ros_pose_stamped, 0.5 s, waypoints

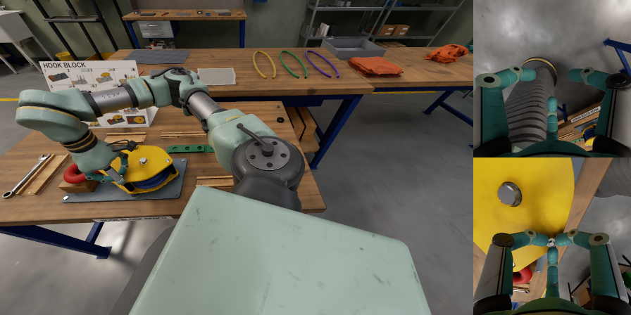R 474 -222 931, 0 0 -100, -10 99 0, 14, tips 0 -15 133, 13 6 133, -12 8 133. L 414 410 1055, 0 -1 -100, 100 9 0, 57, tips 0 36 138, 32 -18 138, -32 -18 138. Base. Head -73 50. Camera 48 -73 1353, 18 -61 -77, -96 -29 0
right_pose: {position: {x: 0.4739, y: -0.2221, z: 0.9308}, orientation: {x: 0.052, y: -0.999, z: 0.002, w: 0.002}}
right_gripper: {position: 0.0136}
right_thumb: {thumb_x: 0.0000, thumb_y: -0.0152, thumb_z: 0.1326}
right_index: {index_x: 0.0127, index_y: 0.0064, index_z: 0.1326}
right_middle: {middle_x: -0.0125, middle_y: 0.0083, middle_z: 0.1328}
left_pose: {position: {x: 0.4144, y: 0.4101, z: 1.0546}, orientation: {x: 0.673, y: 0.739, z: -0.002, w: 0.001}}
left_gripper: {position: 0.0569}
left_thumb: {thumb_x: 0.0000, thumb_y: 0.0363, thumb_z: 0.1379}
left_index: {index_x: 0.0318, index_y: -0.0180, index_z: 0.1381}
left_middle: {middle_x: -0.0318, middle_y: -0.0179, middle_z: 0.1377}
base: {forward: 0.0000, left: 0.0000, turn_left: 0.000}
head: {pan: -1.274, tilt: 0.874}

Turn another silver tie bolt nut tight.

right_pose: {position: {x: 0.4741, y: -0.2218, z: 0.9297}, orientation: {x: 0.053, y: -0.999, z: 0.002, w: 0.002}}
right_gripper: {position: 0.0208}
right_thumb: {thumb_x: 0.0000, thumb_y: -0.0195, thumb_z: 0.1327}
right_index: {index_x: 0.0163, index_y: 0.0084, index_z: 0.1327}
right_middle: {middle_x: -0.0160, middle_y: 0.0104, middle_z: 0.1330}
left_pose: {position: {x: 0.4145, y: 0.4103, z: 1.0545}, orientation: {x: 0.673, y: 0.739, z: -0.001, w: 0.001}}
left_gripper: {position: 0.0566}
left_thumb: {thumb_x: 0.0000, thumb_y: 0.0363, thumb_z: 0.1380}
left_index: {index_x: 0.0318, index_y: -0.0181, index_z: 0.1382}
left_middle: {middle_x: -0.0324, middle_y: -0.0178, middle_z: 0.1379}
base: {forward: -0.0002, left: 0.0000, turn_left: 0.000}
head: {pan: -1.273, tilt: 0.874}
